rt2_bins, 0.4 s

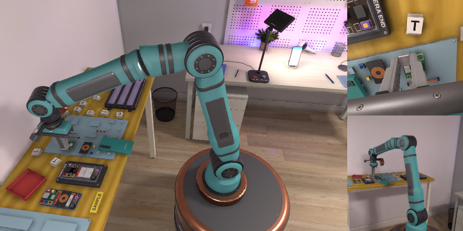R 686 297 56, 0 0 -100, 98 20 0, 17. Camera 63 769 809, 24 -70 -67, -95 -32 0

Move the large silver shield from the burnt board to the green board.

0 141 114 116 128 128 128 226
